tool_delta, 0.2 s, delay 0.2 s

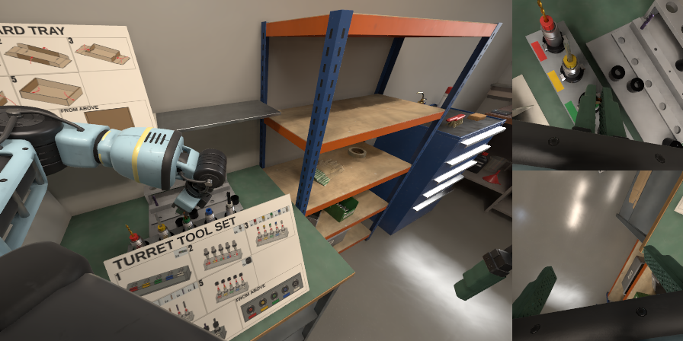R 360 300 85, -1 100 0, -87 -1 50, 110. L -222 410 375, -57 81 15, 26 0 97, 7. Base. Camera 603, 0 58 81, 100 0 0

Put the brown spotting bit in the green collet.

R500500500 L487500518500500500494 B500500500
